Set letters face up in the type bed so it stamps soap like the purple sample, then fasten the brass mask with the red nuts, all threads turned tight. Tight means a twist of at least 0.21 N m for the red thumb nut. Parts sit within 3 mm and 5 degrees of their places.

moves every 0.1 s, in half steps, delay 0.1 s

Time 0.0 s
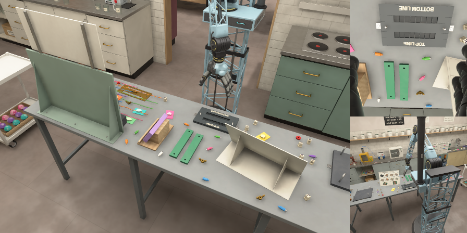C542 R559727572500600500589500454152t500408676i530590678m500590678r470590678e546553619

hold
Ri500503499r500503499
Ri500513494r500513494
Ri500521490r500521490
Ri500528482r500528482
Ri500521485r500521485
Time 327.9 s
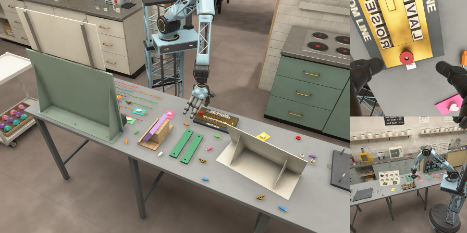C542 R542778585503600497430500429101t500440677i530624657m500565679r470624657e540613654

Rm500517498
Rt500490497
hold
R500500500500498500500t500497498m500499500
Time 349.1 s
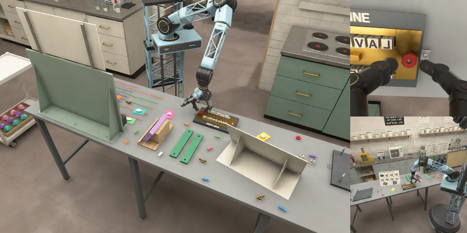C542 R542783586498600501406498535033t500471676i530625657m500528678r470625656e575637666

R500498500500410500500
R500498500500412500500e466470487
R500500500500412500500
R500500500500410500500
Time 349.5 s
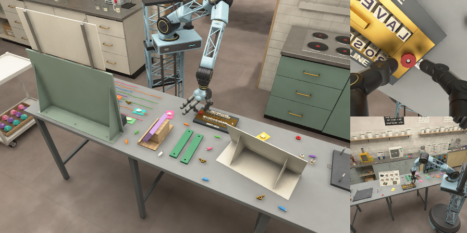C542 R542783586498600499405498469033t500471676i530625657m500528678r470625656e568630663

R498500500500408500500
R498500502500406500500e453470480
R502498502500406498500
R500500502500404498500
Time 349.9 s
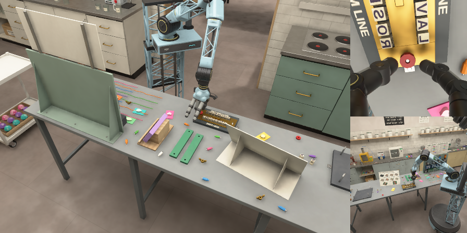C542 R542783586498600498448497415033t500471676i530625657m500528678r470625656e558623658

R498500500500402500500e446476476
R498500500500402500500
R502498500500400500500
R498500502500398498500e442484475
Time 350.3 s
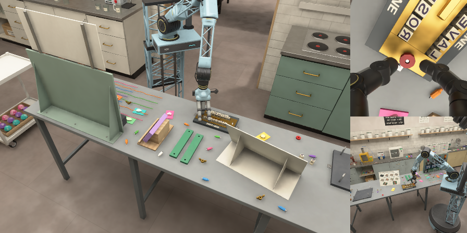C542 R542783586500600497519497402033t500471676i530625657m500528678r470625656e546618653

R498500500500398498500
R500500500500398500500
R500500500500398500500
R498500500500398498500
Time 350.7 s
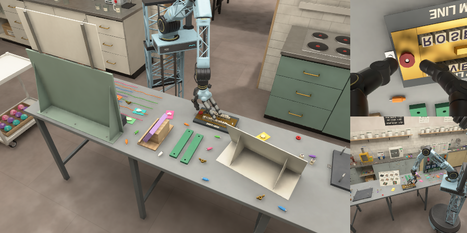C542 R542783586502600498582498444033t500471676i530625657m500528678r470625656e534615648

R498498500500398498500
R498498500500398500500
R500500500500398500500e455502480
R500500500500398500500
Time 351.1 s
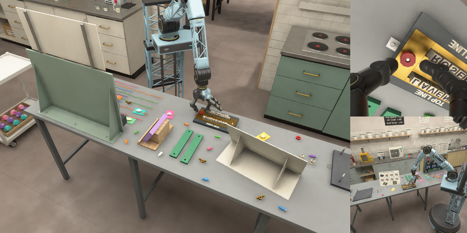C542 R542782586502600500598498518033t500471676i530625657m500528678r470625656e521614643

R500500500500398500500
R500500500500400498500
R500500500502406498500
R498500500500416500500e466508485
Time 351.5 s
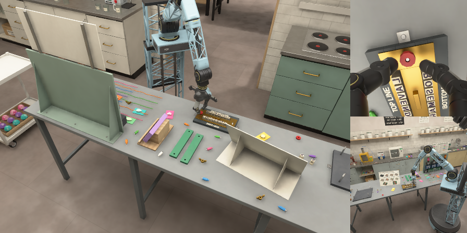C542 R542782586502600502559497581033t500471676i530625657m500528678r470625656e511615639

R500504500500436500500
R502508502500458500500
R500512500500480500500
R500512500500494500500
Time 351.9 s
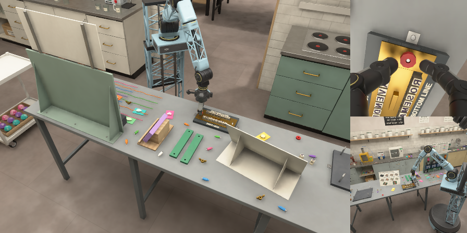C542 R542784586500600503520497598033t500471676i530625657m500528678r470625656e506617636

R500512502
R498512500
hold
R500502500
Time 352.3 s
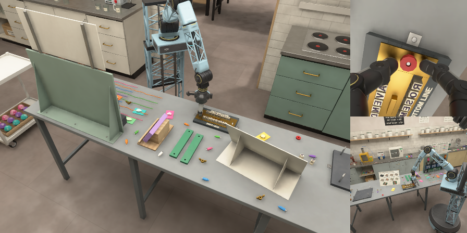C542 R542786586500600503519497598033t500471676i530625657m500528678r470625656e506619634

hold
hold
Rt500511500i500501499m500493500r500501499
Rt500519495m500486496
